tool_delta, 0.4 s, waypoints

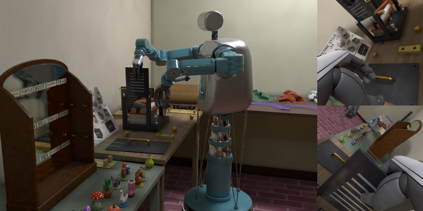R -128 309 2152, -6 100 0, -28 -2 -96, 0, tips 15 39 124, 25 53 126, 7 53 125. L 20 391 1741, 0 100 0, 57 0 -82, 34, tips 15 -22 124, 24 -71 125, 6 -71 125. Base. Camera 644, 0 22 98, 100 0 0

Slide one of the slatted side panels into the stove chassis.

R498501494499496501500t501514495i498493498m499492496 L500500500500500500499t500500500i500500500m500500500
